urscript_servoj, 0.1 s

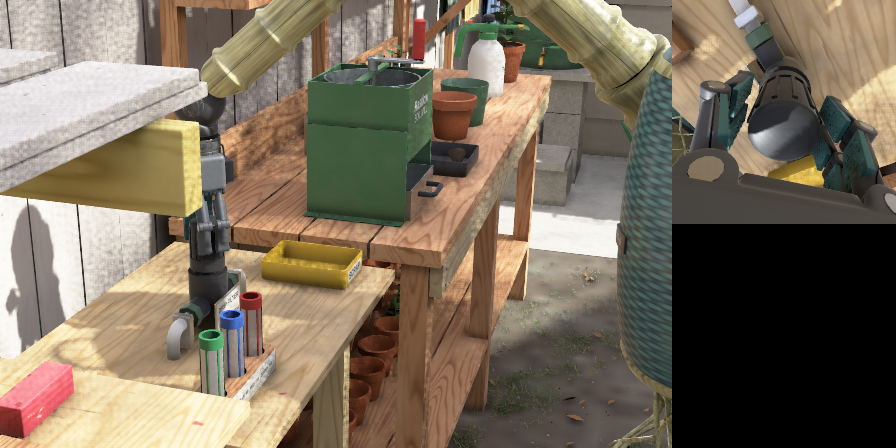R joints 134 -8 -2 86 10 -49 148, 843 -154 159, -1 0 -100, 49 -87 -1, 68. Torso joints 655. Camera 504 1356 731, 8 -94 -34, -100 -8 1
servoj([2.3408, -0.1477, -0.0361, 1.5063, 0.1731, -0.8523, 2.5915])
rq_move(101)
set_torso([0.655])

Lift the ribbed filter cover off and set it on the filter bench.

servoj([2.3393, -0.1471, -0.0378, 1.5053, 0.1754, -0.8525, 2.5972])
